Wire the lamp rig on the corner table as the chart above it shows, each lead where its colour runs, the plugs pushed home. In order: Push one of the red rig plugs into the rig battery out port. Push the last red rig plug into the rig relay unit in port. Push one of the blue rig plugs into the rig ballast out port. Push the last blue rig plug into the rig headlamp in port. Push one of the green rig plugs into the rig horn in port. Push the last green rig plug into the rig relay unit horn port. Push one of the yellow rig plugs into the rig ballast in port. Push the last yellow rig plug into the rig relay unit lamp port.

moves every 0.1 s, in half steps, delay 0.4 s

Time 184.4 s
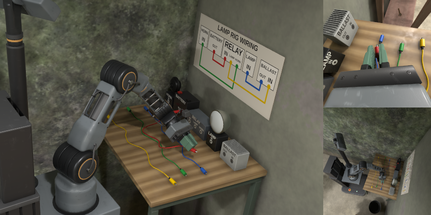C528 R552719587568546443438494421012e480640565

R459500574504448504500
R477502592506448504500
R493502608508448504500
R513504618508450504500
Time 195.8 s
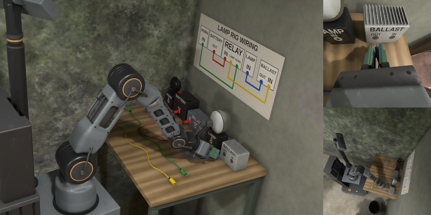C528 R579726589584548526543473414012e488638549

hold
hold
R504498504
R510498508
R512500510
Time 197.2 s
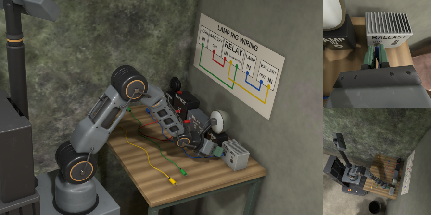C528 R583725592584548526543473414012e491640551

R520498508
R520498510
R518496508
hold
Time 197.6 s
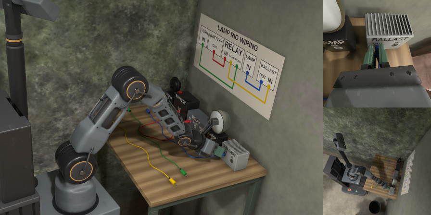C528 R584726592583549526543473414012e492641551

hold
R508498504
R498498500
R496498498
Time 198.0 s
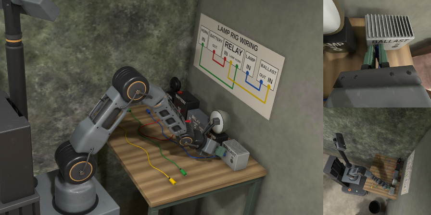C528 R585726593583550526543473414012e492641551

R496498498500500498500
hold
hold
R500500500
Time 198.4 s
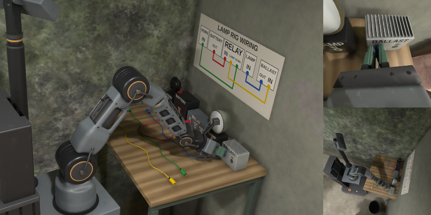C528 R585726593583549526543473414012e492641551

hold
hold
hold
R498500500500500500511
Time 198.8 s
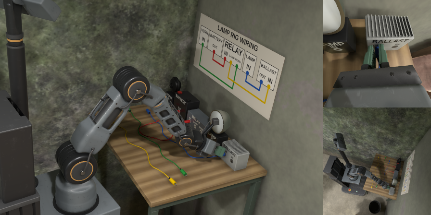C528 R585726593584548526543472414012e492641551

hold
hold
hold
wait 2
R500498498500500500513
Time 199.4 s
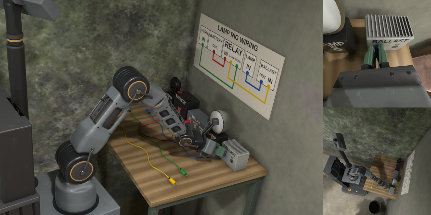C528 R585726593584548526543472414012e492641551

R488486498
R472472498500498500500
R450458510498492502500
R434454527494484504500
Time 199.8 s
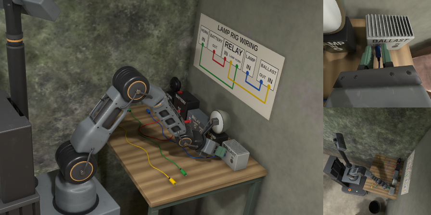C528 R585726593584548526543472414027e492641551

R421464557492476510500
R415480581488470516500
R415492599488462520500
R417496607488456524500
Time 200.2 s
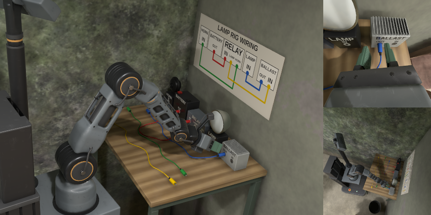C528 R578719594582549529546472416036e486637549

R419498607490452524500
R419498609494448524500
R421500607498446522500
R425498605504444522500
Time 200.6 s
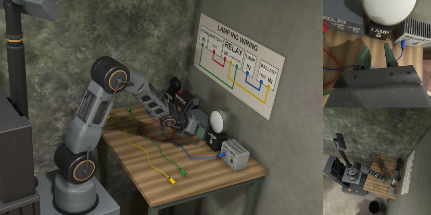C528 R560715610568560542567472432036e476632548

R429500601510446520500
R429502599514446518500
R429506601518446514500
R429506603522446512500
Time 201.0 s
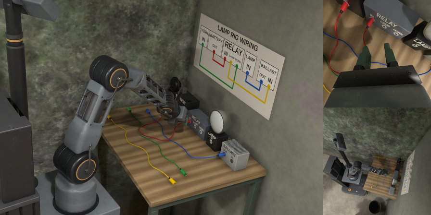C528 R543715632538571559591482462036e474633551

R427512603524448510500
R427518605526450510500
R437528595524460508500
R453540580518470506500
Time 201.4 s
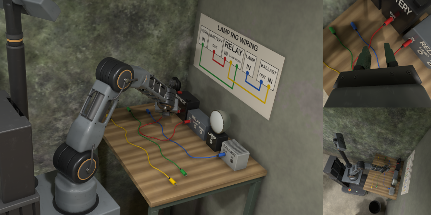C528 R528716652505567574600495498036e478637559

R471542556512480504500
R486536534506488504500
R496522516
hold
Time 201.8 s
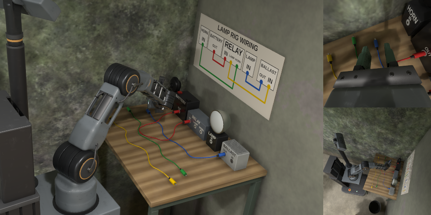C528 R514720673476554581596499529036e484647572

hold
hold
hold
hold
